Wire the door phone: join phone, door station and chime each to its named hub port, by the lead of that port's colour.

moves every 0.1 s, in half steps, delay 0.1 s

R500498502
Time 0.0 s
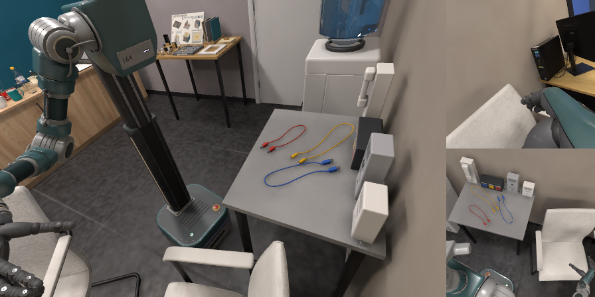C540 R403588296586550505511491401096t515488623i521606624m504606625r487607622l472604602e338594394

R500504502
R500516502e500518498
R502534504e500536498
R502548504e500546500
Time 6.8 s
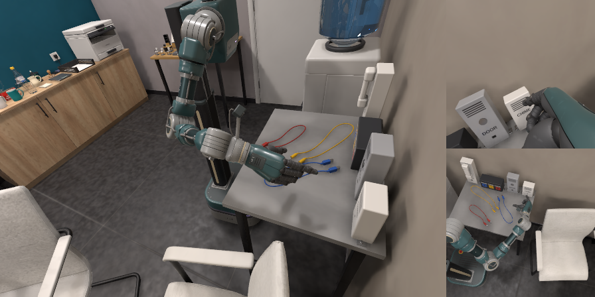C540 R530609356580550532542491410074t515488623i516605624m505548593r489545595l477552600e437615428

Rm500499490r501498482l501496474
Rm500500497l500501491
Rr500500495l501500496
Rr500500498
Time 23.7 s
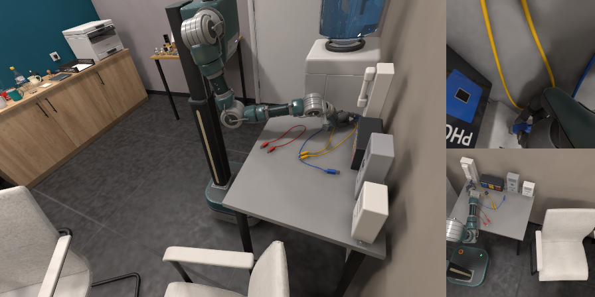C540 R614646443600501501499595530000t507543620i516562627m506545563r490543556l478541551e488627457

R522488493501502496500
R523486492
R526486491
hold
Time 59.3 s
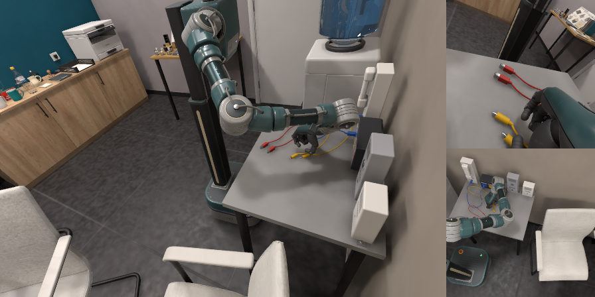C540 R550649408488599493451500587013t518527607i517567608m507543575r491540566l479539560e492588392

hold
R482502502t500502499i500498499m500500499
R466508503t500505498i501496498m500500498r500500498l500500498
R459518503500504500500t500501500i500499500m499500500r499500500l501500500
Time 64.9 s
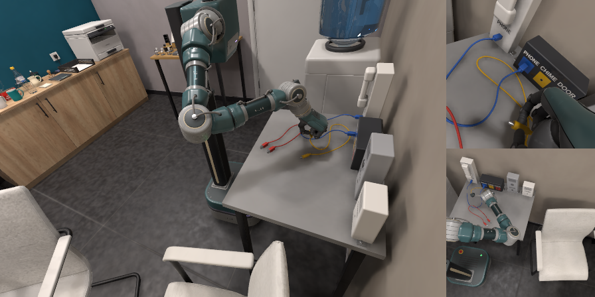C540 R561641417490598515595514472000t519535606i520556608m506545563r490543555l478542550e463589389

R524506500499562504500t502511495i501489493
R526506498500562503500t501513494i502488492
R526506498502564501500t501512494i499487491
R524508497503564502500t503513493i498486490
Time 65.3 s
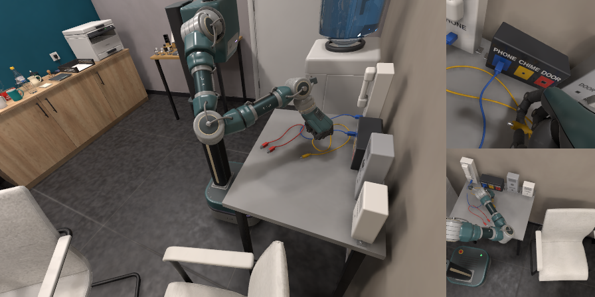C540 R566643417496598519573516433000t519535606i522556608m506545563r490543555l478542550e470599396

R525508496502562504500t503515492
R525510496502562504500i502486491
R526508494502562501500t502514493i503487491
R525510493502562501500t502515492i503486490e551520538
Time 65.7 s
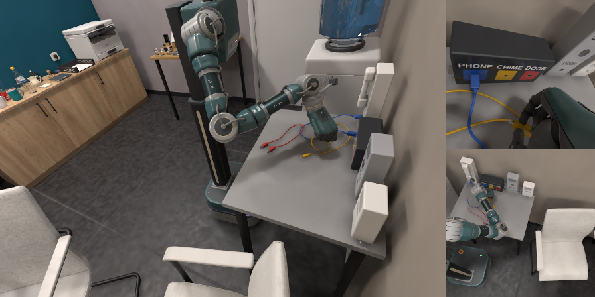C540 R572645416504597522535519408000t520535606i519556607m506545563r490543555l478542550e481608405

R526510491504562501500
R526510491504562501500t501516491i503485490
R526510491504564501500
R527508489503564500500
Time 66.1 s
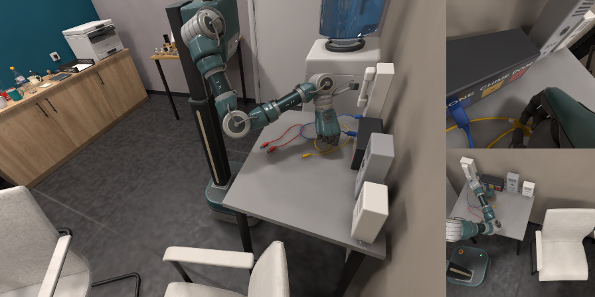C540 R578647413513597521491522403000t521535606i519556607m506545563r490543555l478542550e491612414

R525508488503560500500i503484489
R521508490503554500500
R519506494503546500500e540494523
R515504496501532498500
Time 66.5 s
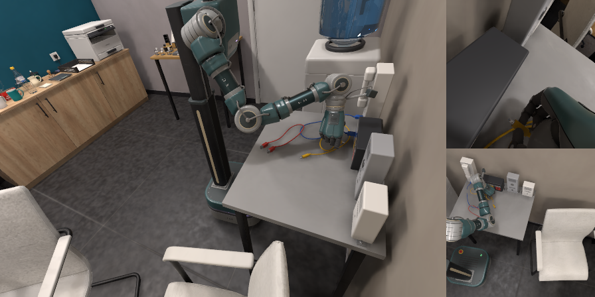C540 R583649411522596516453525416000t520535606i519556607m506545563r490543555l478542550e502613423

R509500497500520500500
R503500500500510500500
hold
hold
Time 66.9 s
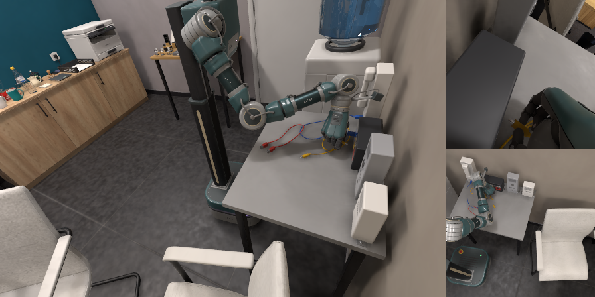C540 R585649410524596514442526423000t520535606i519556607m506545563r490543555l478542550e507612426

R499498502497498500500
R500498503489492505500
R503498502483484510500
R503498502479478512500
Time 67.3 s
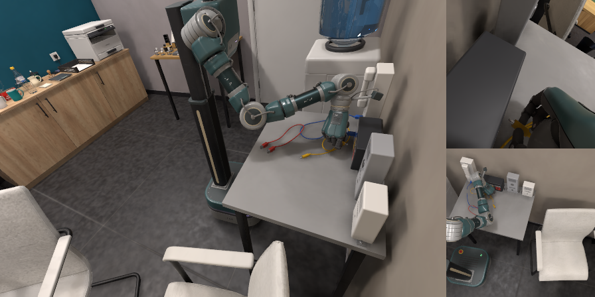C540 R585649410521597510444521420000t520535606i519556607m506545563r490543555l478542550e507612425

R502498501479478512500
R502498501479478512500
R502498501480480511500
R500500503488488506500
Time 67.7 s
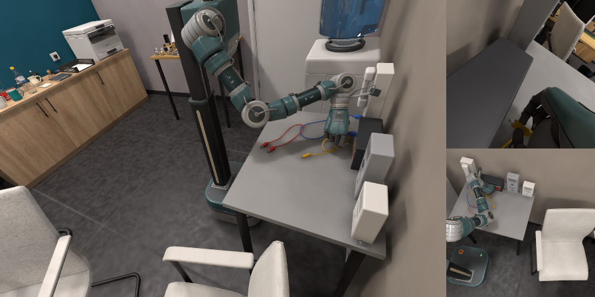C540 R586649409512599498457503410000t520535606i519556607m506545563r490543555l478542550e509610424

Rt500516492
hold
hold
R508498499
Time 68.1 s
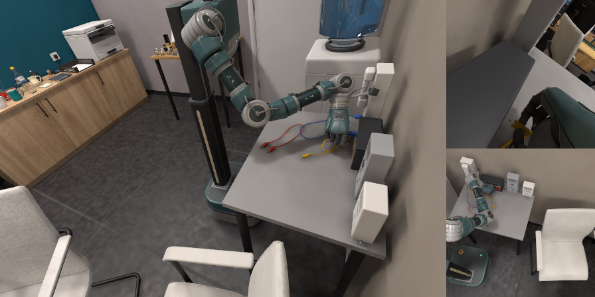C540 R586649409510599495460499408000t520535606i519556607m506545563r490543555l478542550e509610424

R519498494
R519496494
R511498495
R507498497
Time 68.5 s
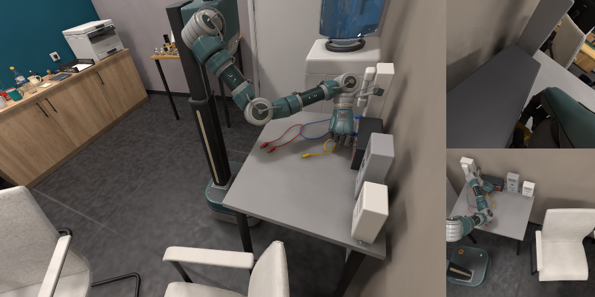C540 R589649408510599495460500408000t520535606i519556608m506545563r490543555l478542550e512608424

R506498499
R507498500
R508498499t501517490i504483487
R508498499t502519488i505481485
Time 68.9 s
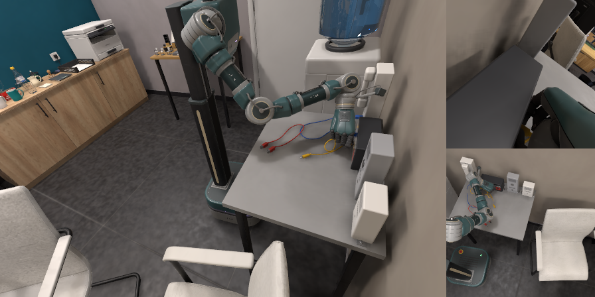C540 R590649407510599495460500409000t519536606i519556608m506545563r490543555l478542550e513608424

Rt503521487i505479483
Rt503522486i505478482
hold
hold
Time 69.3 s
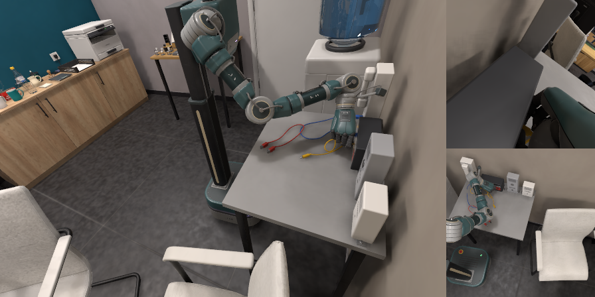C540 R590649407510599495460500409000t518536605i519556607m506545563r490543555l478542550e513607424

R509498501498500499500
R513496502497502498500
R517496500498504496500
R523498499498504496500
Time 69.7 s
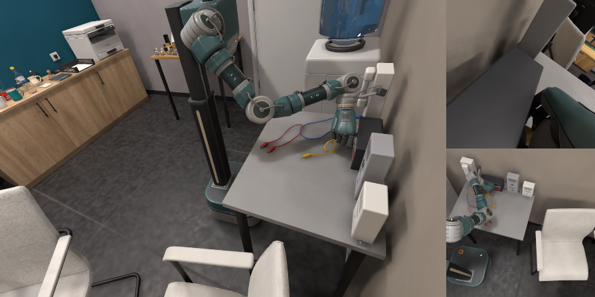C540 R591649406510599494458499409000t517537605i519556608m506545563r490543555l478542550e514607425

R524498500498502496500
R527496499496500495500t505521486i505478483
hold
R523496499499498497500
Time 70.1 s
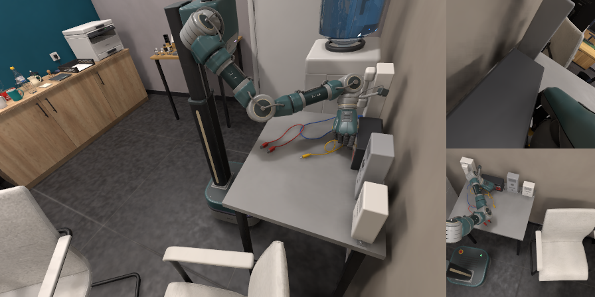C540 R592649406512599492456498410000t513537604i519557608m506545563r490543555l478542550e515607426

R522496500
hold
R520496502500498497500
R518496503497498493500
R512498504495498489500
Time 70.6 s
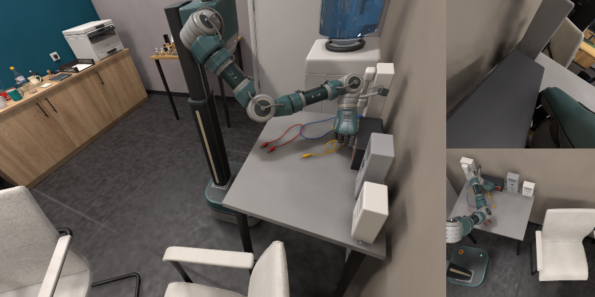C540 R593649405514599492456499410000t513538604i518557608m506545563r490543555l478542550e515607426

R512498504494498488500
R518498503494500488500
R520498502496502492500
R523496502
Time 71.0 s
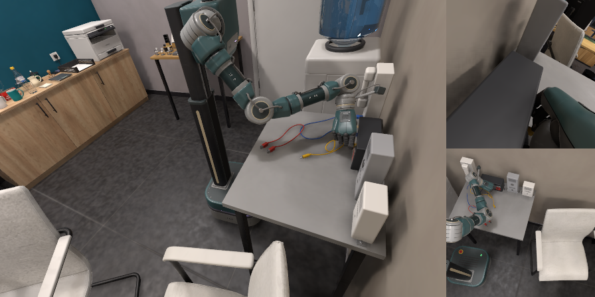C540 R593649405521597487455498411000t514538604i518557608m506545563r490543555l478542550e513609426

R526496498
R527496499500498497500
R526496498
hold
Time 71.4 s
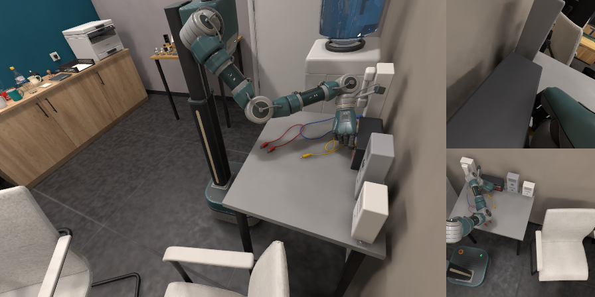C540 R594649405521597487453498412000t513538604i518557608m506545563r490543555l478542550e514608427

hold
R513496502e503494492
R502496504
R495496504
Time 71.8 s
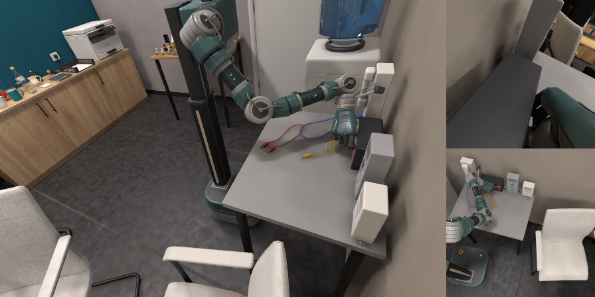C540 R594649405522597487454499411000t513538604i518557608m506545563r490543555l478542550e513608426

R491496506
R493496507
hold
hold
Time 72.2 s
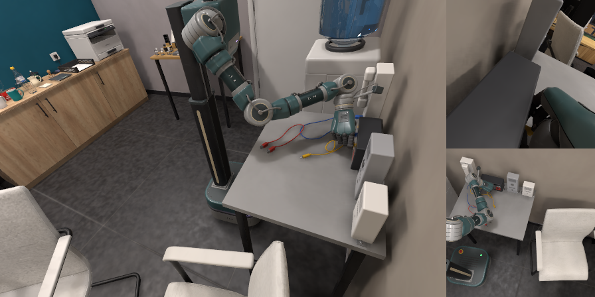C540 R593649406522597487454499411000t515537605i519557608m506545563r490543555l478542550e511609425

R498496506t502511494i502487493
R499498504t499500500i500499500
Rt500499500i499500500
R499498504t500499500i498501499
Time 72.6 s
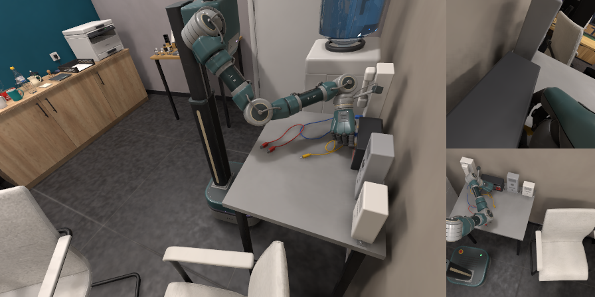C540 R593649406522597487454499411001t515536605i520558609m506545563r490543555l478542550e511609425

R494492505t500498500i499501499
R487484508t500497500i500502499
R481472509t501491500i499508499m500499504r500499504l500498503
R479464510500498500500t501498501i499503500m500498507l500499503
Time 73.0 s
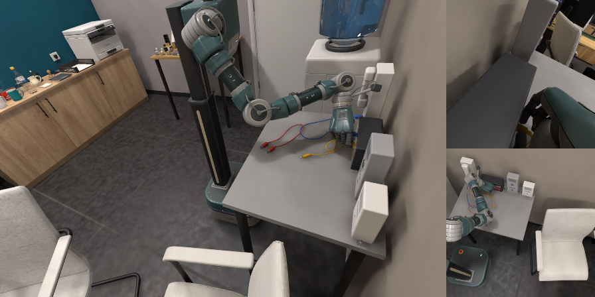C540 R591647407522597487455499411005t515533605i518561608m506545563r490543556l478542551e510609425

R481466509499480502500t501496501i499505500m500498507r500498506l501498505
R483472507500460503500t501498501m500500506r500500504l500499503
R481476506500446503500i500502500m500500504r500501504e447492446
R479474505499442502500m500500503r500500502l500500502e442486440
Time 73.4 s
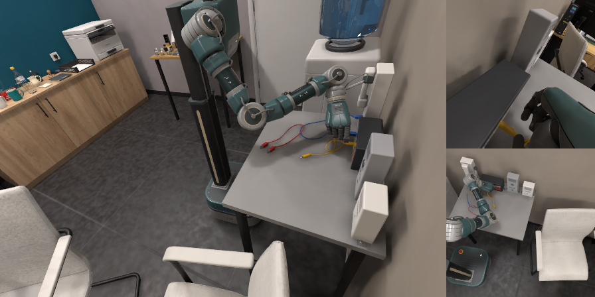C540 R588640408523597492472499404013t517528606i517567608m506543572r490541562l478540556e505610420

R478476507499440502500r500500502e439484440
R478478507500440503500e437480444
R475482507500438503500r500499501l501500502e436474445
R474482506500440503500r500499501e434470444
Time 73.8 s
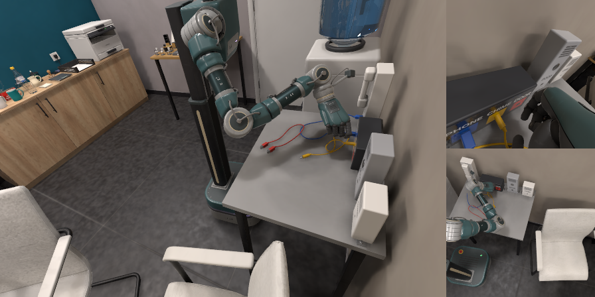C540 R583636409523597502515498401013t517527607i517567608m506543574r490542565l478540557e493606408

R472484505500440503500e435464447
R472486505499440502500r500499501l500499501e435458450
R474488506499440502500e437452451
R475490504500440500500
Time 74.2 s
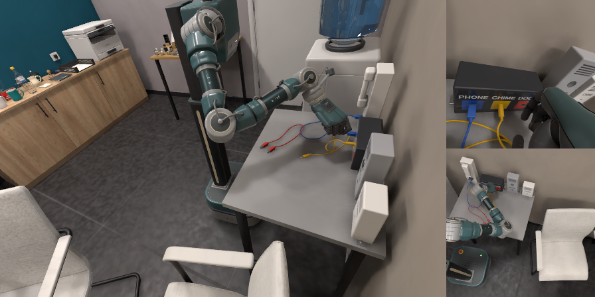C540 R577633410518598510556498417013t517527607i517567608m506543574r490540566l479539559e479599397

R474492502500440500500
R473496503499440502500
R473498503499440502500
R476500503499440502500
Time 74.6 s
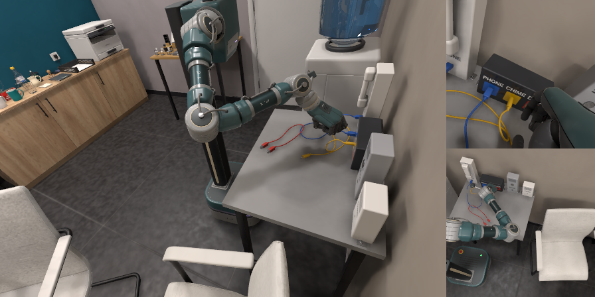C540 R571632411509598516589499454013t517527607i517567608m506543574r490540566l478539560e466586387

R478500500499440502500
R478504500499440502500
R478506500500440500500
R480506501500440500500
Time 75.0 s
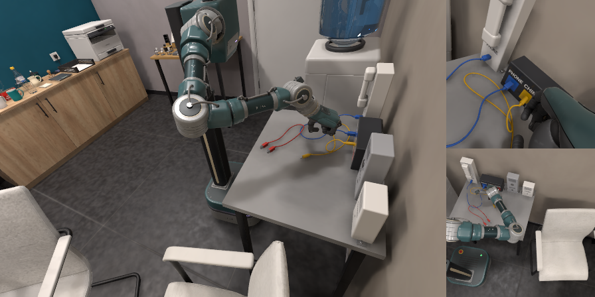C540 R567633411502598518600500490013t517527607i517567608m506543574r490540566l478539560e463578383

R481508499500440500500
R482510497497438500500
R484512499498438499500
R486512500498438499500
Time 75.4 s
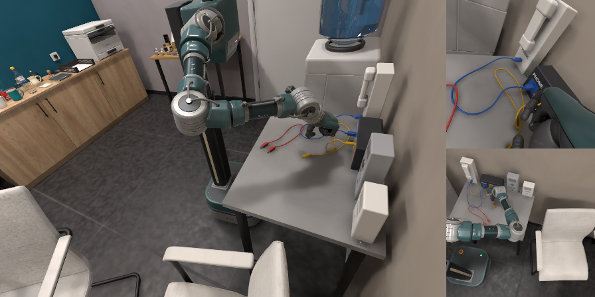C540 R563635409494599516594501533013t517527607i517567608m506543574r490540566l478539560e463575382

R487514498498438499500
R490516498498438499500
R492516497498440499500
R492516497498440499500
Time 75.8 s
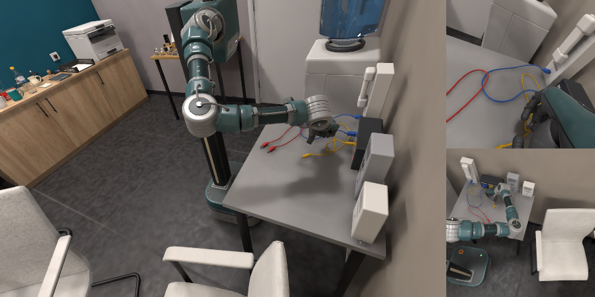C540 R560638408488599511571501570013t517527607i517567608m506543574r490540566l478539560e470579383

R493518495498438499500
R493520495498438499500
R496518495498440499500
R496518495498440499500
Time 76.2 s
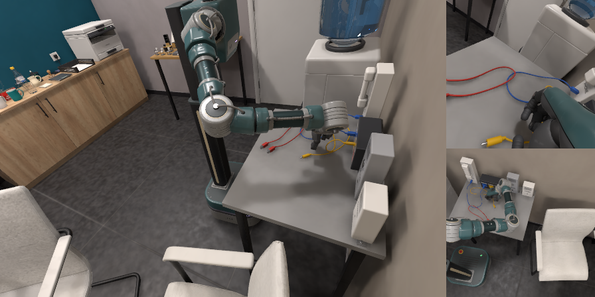C540 R559642407485599504534501594013t517527607i517567608m506543574r490540566l478539560e480583386

R499518494498440499500
R498520496498440499500
R500516497500448500500
R501512498500456500500e544496514
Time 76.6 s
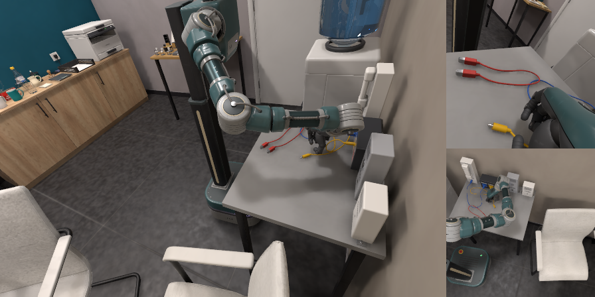C540 R559646405486599498491501600013t517527607i517567608m506543574r490540566l478539560e492585389

R501508498498468499500
R498506499498478499500
R498504503500488500500
hold
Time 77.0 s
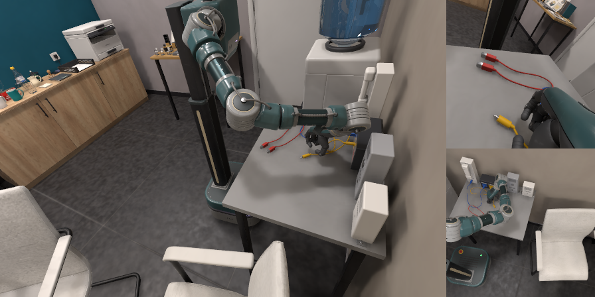C540 R559648404487599495470501595013t517527607i517567608m506543574r490540566l478539560e498584391

R499498502
hold
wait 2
R480510508500504500500
R462522513500506500500
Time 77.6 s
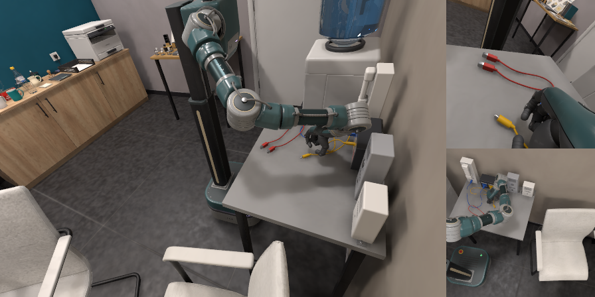C540 R559648404487599495470501595013t517527607i517567608m506543574r490540566l478539560e499584392

R463534511
R481536506500502500500
R497532505
R499524504t501503500i500497500
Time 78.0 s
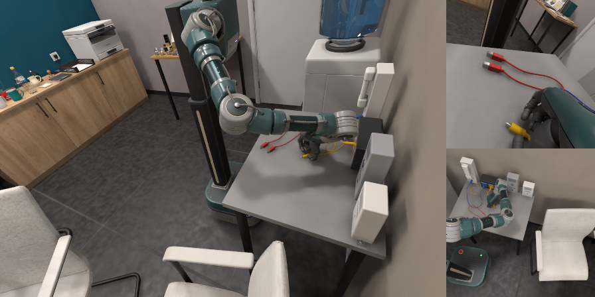C540 R553656406486599495473501596013t517527607i517567608m506543574r490540566l478539560e493587391

R498512503t501505500i501495500
R499504502i501495500
R499504502i500495500
Ri500495500
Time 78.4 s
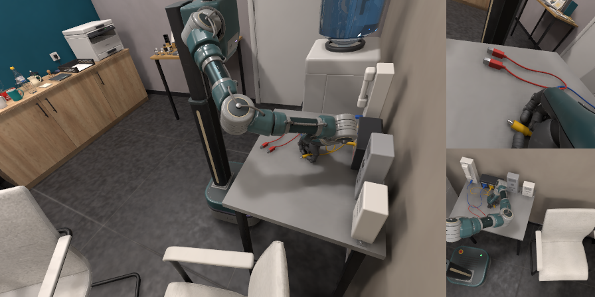C540 R553658406486599495473501596007t518531606i518562608m506543574r490540566l478539560e493588392

Rt500502500i500495500
Rt500503500i501495500
Rt500504500i501495500
Rt500504498i501496498r500500499
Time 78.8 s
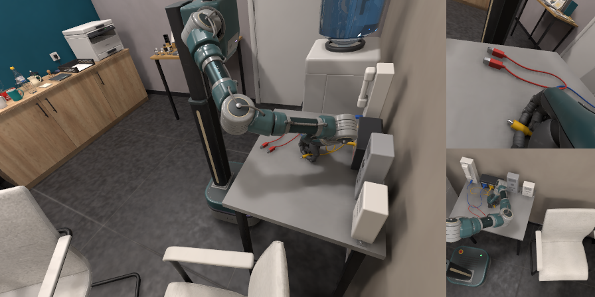C540 R553658406486599495473501596002t518533606i519557608m507543574r490540566l478539560e494588392

Rt501513493i502488492m500500498r500500497l501501498
Rt503521487i504481486m500500497
R498496503t503522486i503480485m500500497r500500497l501500497
R498488503t504523486i503479485m500500497r500500497l501500497
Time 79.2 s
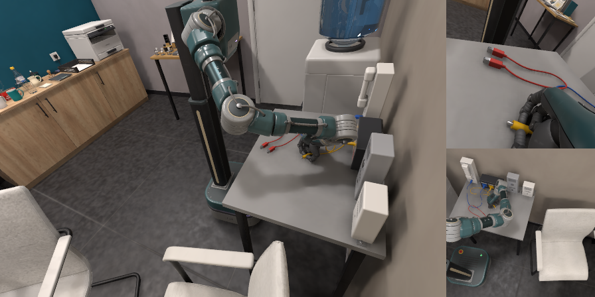C540 R553658406486599495473501596000t517535604i520556606m507543571r490540564l479539558e494588392

R499472502m500500497r500500497
R499462502m500500497r500500497l500500498
R499472502t503519489i504481487m500500497r500500497l500500498
Rm500500497l500500498
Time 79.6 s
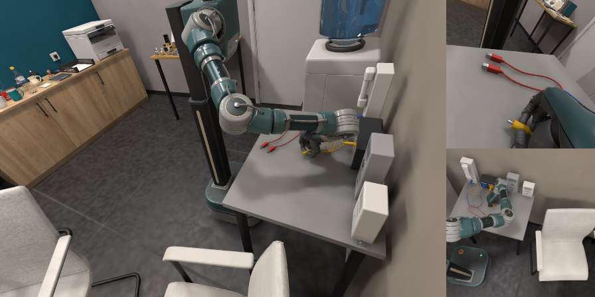C540 R553653406486599495473501596000t517536605i519556607m507543568r490540560l479539554e493587391

Rm500500497r500501498l500501498
hold
Rm500501498l500501499
R498496503500504500500r499501499l500501499
R496490502498516499500
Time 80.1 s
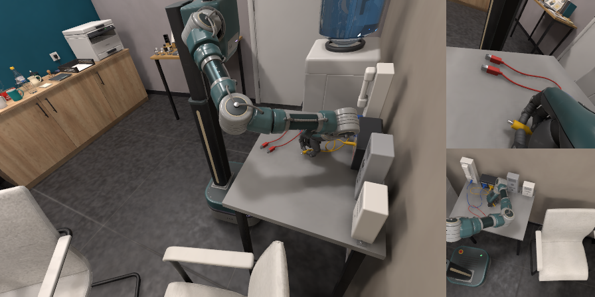C540 R553652406486599495473501596000t517536605i519556607m507544564r490541557l479541552e492586391

R494480501498530499500
R494472498496546499500m500501499r500502499l500501499
R492468497496556499500e444478475
R491468496496560499500
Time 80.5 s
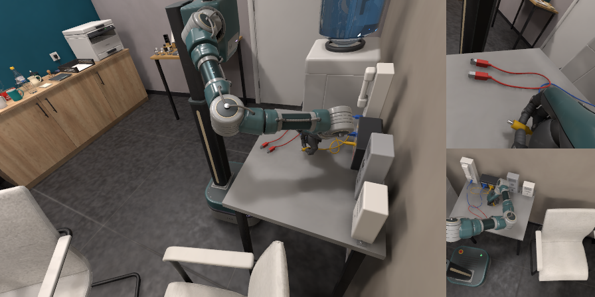C540 R552648405486599497498503600000t517536605i519556607m507545563r490542556l478542551e486585388

R490470493496562499500t504520488i505480485
R490474490496562499500t504521487i505479484
R489476488497562500500
R487478484497562500500
